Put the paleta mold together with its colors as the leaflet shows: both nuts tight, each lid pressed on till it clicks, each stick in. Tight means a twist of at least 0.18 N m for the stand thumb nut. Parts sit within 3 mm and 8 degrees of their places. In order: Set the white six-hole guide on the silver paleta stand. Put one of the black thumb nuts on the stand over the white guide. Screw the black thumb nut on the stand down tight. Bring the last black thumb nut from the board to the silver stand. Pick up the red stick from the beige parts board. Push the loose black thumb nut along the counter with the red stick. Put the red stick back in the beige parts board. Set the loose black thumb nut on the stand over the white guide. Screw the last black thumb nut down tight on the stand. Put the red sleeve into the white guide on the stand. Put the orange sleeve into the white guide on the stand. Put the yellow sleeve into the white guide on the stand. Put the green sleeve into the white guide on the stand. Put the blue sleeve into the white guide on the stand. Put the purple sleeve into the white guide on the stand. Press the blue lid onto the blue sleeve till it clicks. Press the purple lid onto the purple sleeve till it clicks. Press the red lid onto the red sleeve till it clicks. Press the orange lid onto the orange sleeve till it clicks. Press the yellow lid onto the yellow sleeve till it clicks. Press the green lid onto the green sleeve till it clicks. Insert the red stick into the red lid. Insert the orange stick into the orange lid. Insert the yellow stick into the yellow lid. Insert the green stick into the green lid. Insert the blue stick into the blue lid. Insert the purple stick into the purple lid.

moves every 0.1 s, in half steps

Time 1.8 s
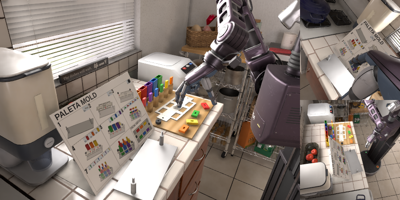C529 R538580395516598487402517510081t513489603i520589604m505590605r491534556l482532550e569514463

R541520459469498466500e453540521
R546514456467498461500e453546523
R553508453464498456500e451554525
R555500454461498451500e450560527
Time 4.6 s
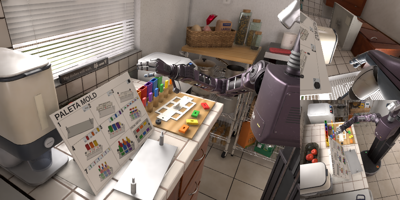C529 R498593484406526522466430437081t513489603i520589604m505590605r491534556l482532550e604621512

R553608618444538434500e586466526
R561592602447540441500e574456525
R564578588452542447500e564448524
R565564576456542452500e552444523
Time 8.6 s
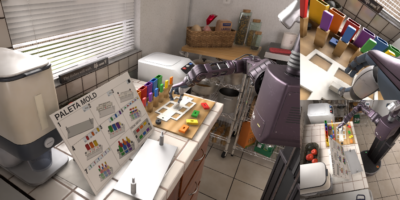C529 R540644520490599486421500561030t513517605i520560605m505560605r491534556l482532550e630593522

Rt501512497i499494499m500494498r500500498l500501498
R504502501t500504499i500498499m500498499r500500499l500501500
R509502504t501509498i500495499m500495499r500501498l500500499
R511504505t499495502i501503501m500503502r500500501l500500501
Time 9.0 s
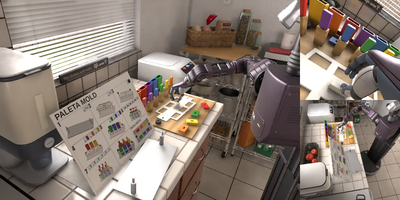C529 R541644520490599486421500561017t513525603i520555604m505556604r491534554l482533549e631594522

R508506502m500503501
R502508499i500504501
R499514498
R499522498t500499500
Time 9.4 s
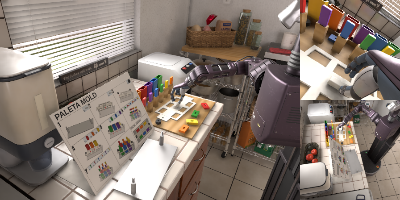C529 R542646521490599486421500561025t512521605i520559605m505558605r491534556l482533550e632595521

R499526498
R500524498t500507500i500495500m500496500
R499520498t500506500
R499514498t500506500i500495500m500495500
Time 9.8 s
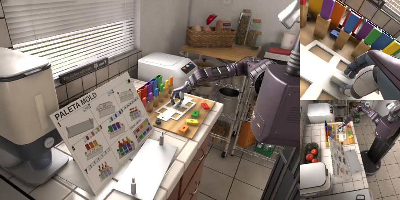C529 R542651521490599486421500561019t512524605i520555605m505556605r491534556l482533550e631595522

Rt500499499i500495500m500495500
Ri500495500
Ri500494500m500496501
Ri500494500m500501500
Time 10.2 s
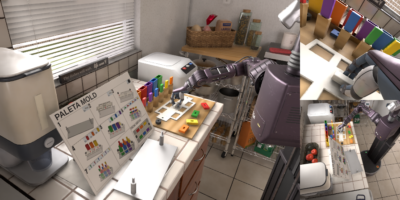C529 R542652521489599487421500561015t512523604i520549606m505551605r491534556l482533550e631595522

Ri500494500
Ri500495500m500499500
Rt501505499i499498498m500497499r500500499
Rt501510498i498496497m500495499r500500498l500500498
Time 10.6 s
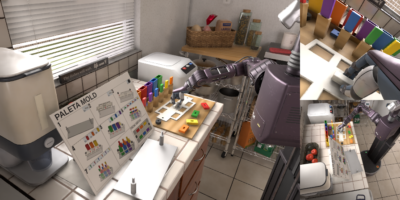C529 R542652521489599487421500561012t512523604i520545606m505550604r491534555l482533550e631595522

Rt501514496i498495497m500494498r500500497l501500498
Ri499496498
Ri499495498r500500498l501500498
Rt501509498i499494498r500500498
Rt501507499m500499500r500500498l500500498
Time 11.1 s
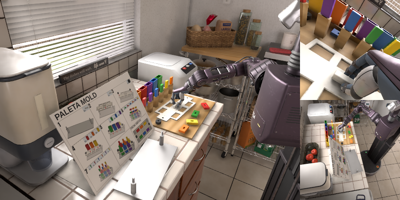C529 R542652521490599486421500561008t512526604i519546605m505547604r492533552l482533547e631595522

Ri499495499r500500498l500500498
Rr500500498e506520493
Rt501510497i499494498m499497499r500500498l500501498e507532489
R499484498t501511496r500501498
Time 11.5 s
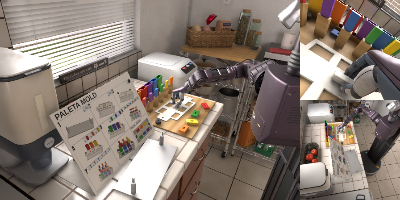C529 R542652521490599486421500561008t512526604i520546606m505547604r492533549l482534544e632599520

R499462496500500500500t501512496i499493497m499496498
R497444479497500503500t500507498i499495498m500498499r500501499l500501499
R497436454492498506500r500501499
R495446429487496509500t501508498m500497499
